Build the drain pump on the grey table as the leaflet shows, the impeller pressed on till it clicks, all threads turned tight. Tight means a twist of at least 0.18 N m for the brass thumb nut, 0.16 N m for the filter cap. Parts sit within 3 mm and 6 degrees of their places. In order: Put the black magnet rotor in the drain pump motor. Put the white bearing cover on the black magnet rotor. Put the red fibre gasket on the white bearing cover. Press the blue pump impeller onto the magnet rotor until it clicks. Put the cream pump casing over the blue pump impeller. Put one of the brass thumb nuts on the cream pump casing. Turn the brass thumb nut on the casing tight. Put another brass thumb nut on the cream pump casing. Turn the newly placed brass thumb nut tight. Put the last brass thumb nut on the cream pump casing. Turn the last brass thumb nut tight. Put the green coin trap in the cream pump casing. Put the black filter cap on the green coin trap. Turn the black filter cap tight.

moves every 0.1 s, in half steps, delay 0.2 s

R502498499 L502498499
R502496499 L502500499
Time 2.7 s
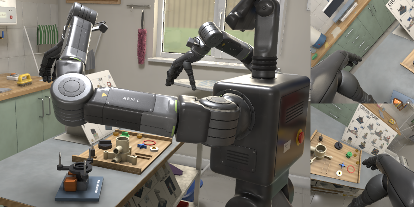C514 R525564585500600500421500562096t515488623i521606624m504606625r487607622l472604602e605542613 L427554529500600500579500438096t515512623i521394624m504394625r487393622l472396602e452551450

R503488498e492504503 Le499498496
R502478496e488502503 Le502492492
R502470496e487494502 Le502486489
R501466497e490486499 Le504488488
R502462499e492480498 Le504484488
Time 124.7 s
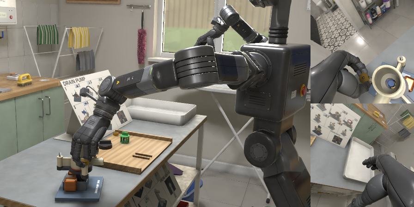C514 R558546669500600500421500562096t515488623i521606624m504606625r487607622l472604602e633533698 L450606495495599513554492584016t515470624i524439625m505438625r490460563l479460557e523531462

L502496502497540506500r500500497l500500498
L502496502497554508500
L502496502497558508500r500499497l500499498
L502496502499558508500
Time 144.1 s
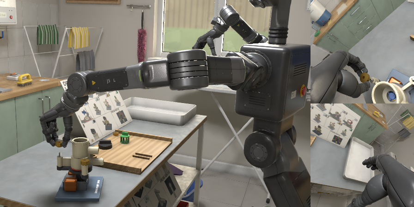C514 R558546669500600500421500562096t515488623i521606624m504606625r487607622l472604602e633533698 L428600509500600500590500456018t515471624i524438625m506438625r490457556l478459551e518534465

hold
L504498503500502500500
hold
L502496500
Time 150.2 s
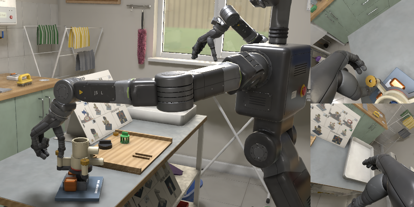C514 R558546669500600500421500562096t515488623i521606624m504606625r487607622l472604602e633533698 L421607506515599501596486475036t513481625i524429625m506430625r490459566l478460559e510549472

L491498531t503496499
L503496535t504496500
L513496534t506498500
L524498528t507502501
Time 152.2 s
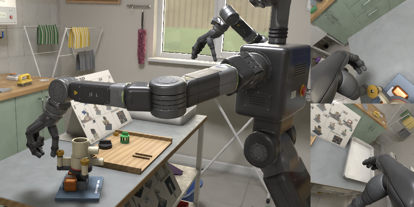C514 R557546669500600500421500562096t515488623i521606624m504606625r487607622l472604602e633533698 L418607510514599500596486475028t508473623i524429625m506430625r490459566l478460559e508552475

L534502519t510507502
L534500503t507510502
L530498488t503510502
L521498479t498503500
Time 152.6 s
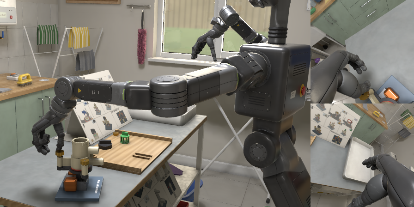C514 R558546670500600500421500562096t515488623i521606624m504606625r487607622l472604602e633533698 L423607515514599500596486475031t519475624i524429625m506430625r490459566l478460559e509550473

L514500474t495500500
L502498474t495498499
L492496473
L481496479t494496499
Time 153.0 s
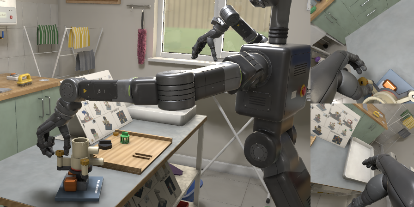C514 R558546669500600500421500562096t515488623i521606624m504606625r487607622l472604602e633533698 L426607510514599501596486475035t519480625i524429625m506430625r490459566l478460559e512546470

L473496488
L473498502t497494499
L476498513t500495500
L485498522t501496500
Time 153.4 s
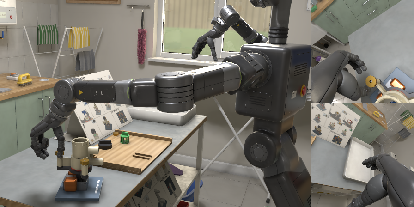C514 R558546669500600500421500562096t515488623i521606624m504606625r487607622l472604602e633533698 L421607506514599501596486475033t512477624i524429625m506430625r490459566l478460559e510549472

L492496529t502497500
L503496533t504498500
L513498532t506501501
L524500526t507504501
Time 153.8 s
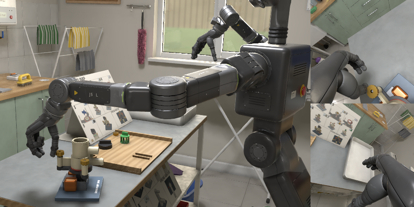C514 R558546669500600500421500562096t515488623i521606624m504606625r487607622l472604602e633533698 L418607511514599500596486475026t510471623i524429625m506430625r490459566l478460559e508553475

L530500515t507508502
L532500501t505510502
L530500488t502511502
L524500477t500510501
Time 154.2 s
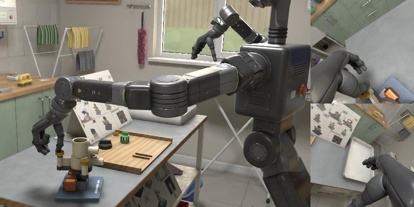C514 R558546670500600500421500562096t515488623i521606624m504606625r487607622l472604602e633533698 L423607515514599501596486475027t519472624i524429625m506430625r490459566l478460559e509550473

L514498474t498505500
L507498479t497502500
L503496490t496499500
Lt496498500
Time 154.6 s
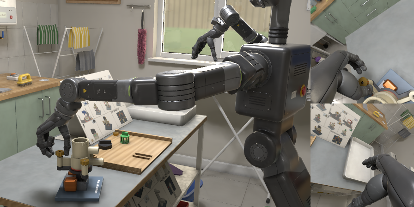C514 R558546669500600500421500562096t515488623i521606624m504606625r487607622l472604602e633533698 L426607510514599500596486475037t518482625i524429625m506430625r490459566l478460559e512546470

Lt498496499
hold
L500498498t500495499
L493498491
L484498483t500495499
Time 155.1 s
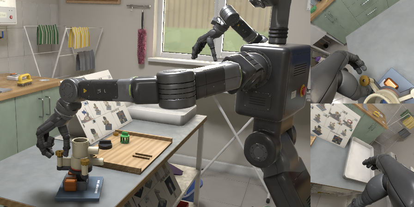C514 R558546669500600500421500562096t515488623i521606624m504606625r487607622l472604602e633533698 L426607509514599501596486475035t515480624i524429625m506430625r490459566l478460559e512546470

L478496487t500494499
L474496496
L474496508t500492499
L477498519
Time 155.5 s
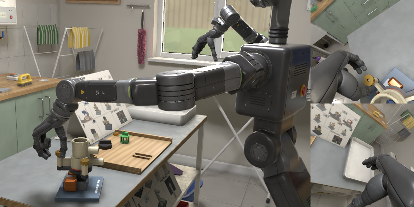C514 R558546669500600500421500562096t515488623i521606624m504606625r487607622l472604602e633533698 L423607506515599501596486476036t514480624i524429625m506430625r490459566l478460559e511548472

L486498528t502493500
L495498534t504494500
L507496533
L518498531t506500501
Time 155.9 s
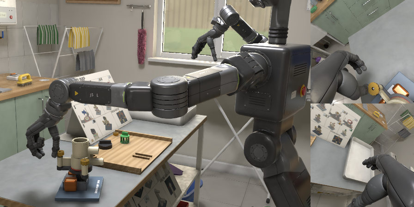C514 R558546669500600500421500562096t515488623i521606624m504606625r487607622l472604602e633533698 L419607509514599500596486475029t511473624i524429625m506430625r490459566l478460559e508553475

L527500520t506504501
L531500509t505507501
L531498495t502508501
L524498485t499508501
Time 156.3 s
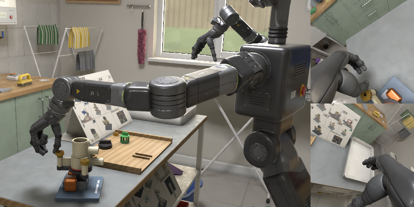C514 R558546669500600500421500562096t515488623i521606624m504606625r487607622l472604602e633533698 L421607514514599500596486475025t518470624i524429625m506430625r490459566l478460559e509551474

L518498476t497507501
L508498473t496505500
L496498471t494504500
L488498474t494501500
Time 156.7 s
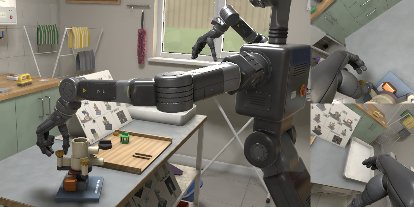C514 R558546669500600500421500562096t515488623i521606624m504606625r487607622l472604602e633533698 L426607512514599501596486475033t520478625i524429625m506430625r490459566l478460559e512546470

L478498483t493498500
L475496494t495495499
L475498506t498495499
L479496517t500495499
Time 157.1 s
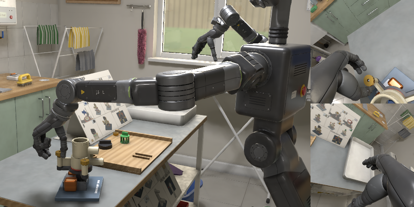C514 R558546669500600500421500562096t515488623i521606624m504606625r487607622l472604602e633533698 L423607507515599501596486476037t513482625i524429625m506430625r490459566l478460559e511549472

L488498526t502496500
L497496532
L509498532t506498500
L520500531t508500501
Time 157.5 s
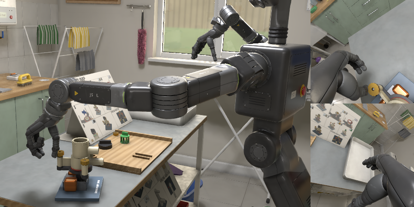C514 R558546669500600500421500562096t515488623i521606624m504606625r487607622l472604602e633533698 L418607509514599500596486475031t509476624i524429625m506430625r490459566l478460559e508553475

L529500523t509504501
L533502511t508508502
L531500495t505510502
L527500484t501509502
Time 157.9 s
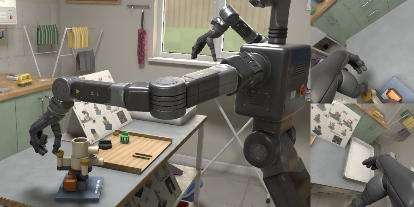C514 R558546669500600500421500562096t515488623i521606624m504606625r487607622l472604602e633533698 L421607515514599500596486475025t516469623i524429625m506430625r490459566l478460559e509551474

L518496476t499505501
L508498473t496503500
L496498473t496501500
L487498476t495498499
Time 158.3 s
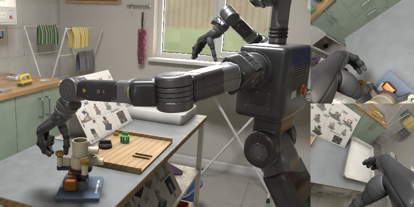C514 R558546669500600500421500562096t515488623i521606624m504606625r487607622l472604602e633533698 L426607511514599501596486475035t520480625i524429625m506430625r490459566l478460559e512546470

L480498487
L474496496t497494499
L474498508t499495499
L479498517t500493499
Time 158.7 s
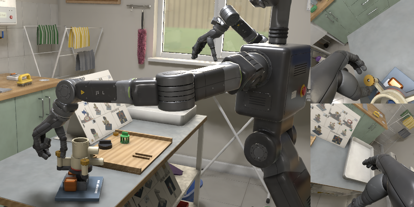C514 R558546669500600500421500562096t515488623i521606624m504606625r487607622l472604602e633533698 L423607507515599501596486476037t514482625i524429625m506430625r490459566l478460559e511549472

L488498526t502495500
L497496532t504495500
L507496533t506496500
L517498533t508499500
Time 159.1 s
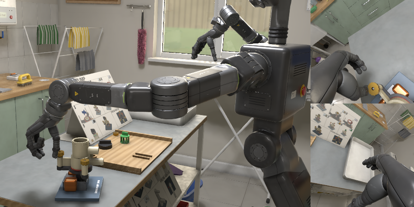C514 R558546669500600500421500562096t515488623i521606624m504606625r487607622l472604602e633533698 L419607509514599500596486475032t510476624i524429625m506430625r490459566l478460559e508553475

L527500524t508503501
L533500511t507507502
L531500495t504508502
L527498484t501508501
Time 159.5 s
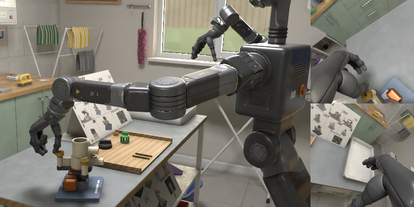C514 R558546670500600500421500562096t515488623i521606624m504606625r487607622l472604602e633533698 L421607515514599500596486475025t517469623i524429625m506430625r490459566l478460559e509551474

L518498476t498506501
L510498475
L504498484t495502500
Lt494499500
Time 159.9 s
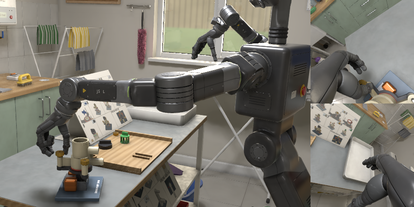C514 R558546669500600500421500562096t515488623i521606624m504606625r487607622l472604602e633533698 L426607511514599501596486475035t521479625i524429625m506430625r490459566l478460559e512547470

hold
Lt497497499
Lt498496499
L497496495t498496499
L490498488t498495499
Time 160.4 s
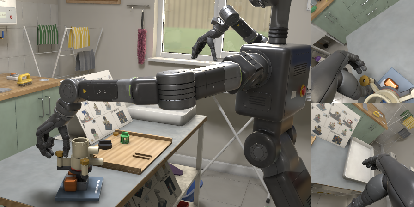C514 R558546669500600500421500562096t515488623i521606624m504606625r487607622l472604602e633533698 L426607510514599500596486475036t515480625i524429625m506430625r490459566l478460559e512546470

L480496485
L475496490t498493499
L474496500t500492499
L476498513t502492499
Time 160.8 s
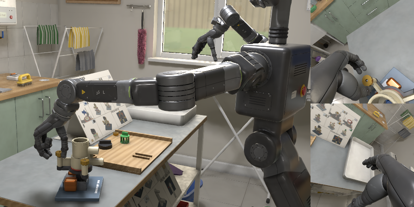C514 R558546669500600500421500562096t515488623i521606624m504606625r487607622l472604602e633533698 L423607507515599501596486476036t513481625i524429625m506430625r490459566l478460559e511548471

L485498522
L492496529t504496500e487510516
L503498531t505499500
L513498532t506501501
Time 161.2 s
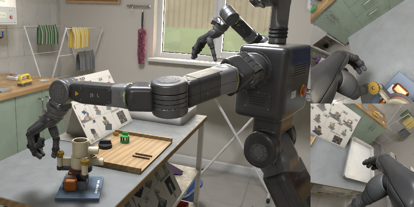C514 R558546669500600500421500562096t515488623i521606624m504606625r487607622l472604602e633533698 L419607509515599501596486475028t511473623i524429625m506430625r490459566l478460559e508552475

L523500524t506504501
L528500514t506508502
L530500500t504509502
L528500490t501510502
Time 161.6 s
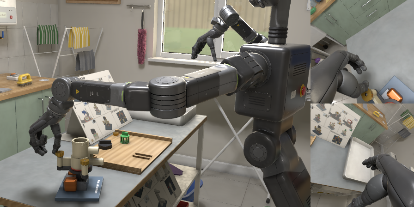C514 R558546669500600500421500562096t515488623i521606624m504606625r487607622l472604602e633533698 L421607514514599501596486475024t516469623i524429625m506430625r490459566l478460559e508551474

L521498481t499508501
L514498476t497506500
L502496472t495504500
L494498473t495500499
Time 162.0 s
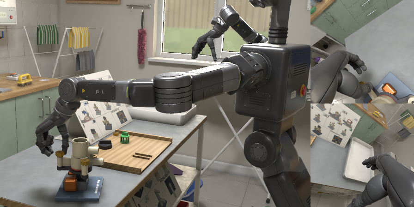C514 R558546669500600500421500562096t515488623i521606624m504606625r487607622l472604602e633533698 L425607512514599500596486475035t520479625i524429625m506430625r490459566l478460559e511547471

L483498479t494498499
L477498490t496496499
L475496502t498495500
L478498513t500494500
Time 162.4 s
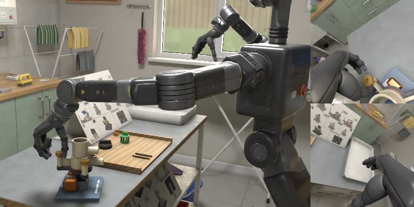C514 R558546669500600500421500562096t515488623i521606624m504606625r487607622l472604602e633533698 L423607507514599501596486475038t514482624i524429625m506430625r490459566l478460559e511548471

L485496522t502494500
L494498529t503495500
L503496531t505496500
L513498532t508497500
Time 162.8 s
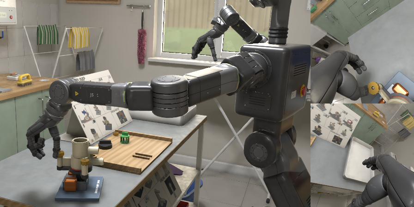C514 R558546669500600500421500562096t515488623i521606624m504606625r487607622l472604602e633533698 L419607509514599500596486475032t509477624i524429625m506430625r490459566l478460559e508552475

L522498528t510501501
L530500519t510505502
L532500503t507509502
L530500490t503509501
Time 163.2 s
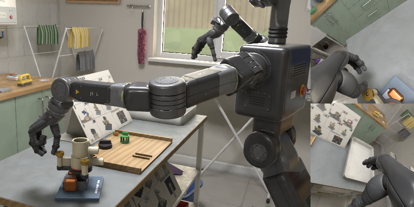C514 R557546669500600500421500562096t515488623i521606624m504606625r487607622l472604602e633533698 L420607514514599501596486475024t515469623i524429625m506430625r490459566l478460559e508551474

L521498481t498505500
L512498475t496503500
L502498474t495501500
L492498474t494500500
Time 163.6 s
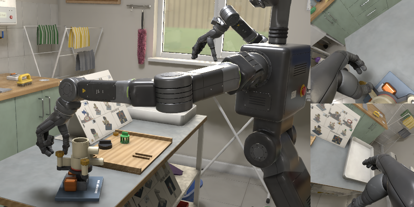C514 R558546669500600500421500562096t515488623i521606624m504606625r487607622l472604602e633533698 L425607512514599501596486475033t520478624i524429625m506430625r490459566l478460559e512547471

L483498479t493498500
L475496488t493495499
L474496500t495493499
L476498513t498492499
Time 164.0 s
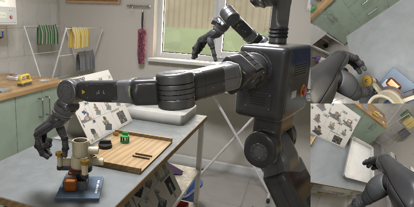C514 R558546669500600500421500562096t515488623i521606624m504606625r487607622l472604602e633533698 L424607507515599500596486476039t515483625i524429625m506430625r490459566l478460559e511548471

L485498522t501494499
L492496527t503495500
L501496531t504498500
L512498530t507499500
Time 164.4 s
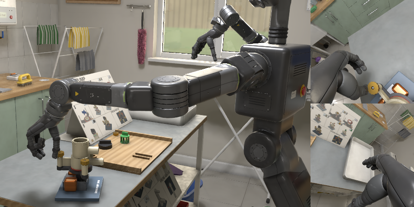C514 R557546669500600500421500562096t515488623i521606624m504606625r487607622l472604602e633533698 L419607509515599500596486475031t509475624i524429625m506430625r490459566l478460559e508552475

L522498526t508502501
L530500517t508506502
L530500502t506509502
L530500490t503510502
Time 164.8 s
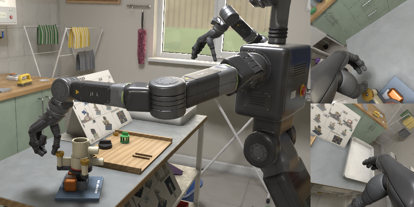C514 R557546669500600500421500562096t515488623i521606624m504606625r487607622l472604602e633533698 L420607514514599501596486475024t515468623i524429625m506430625r490459566l478460559e508551474

L521498479t500509501
L514498474t498506501
L505498479t496503500
Lt495500500
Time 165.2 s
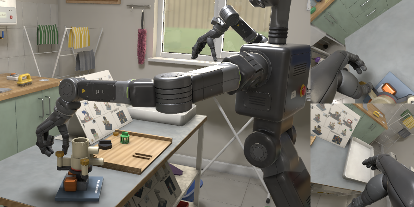C514 R558546669500600500421500562096t515488623i521606624m504606625r487607622l472604602e633533698 L425607512514599500596486475035t520479625i524429625m506430625r490459566l478460559e511547471

L500496498t495498499
Lt496497499
L502496502t497496499
Lt498495499
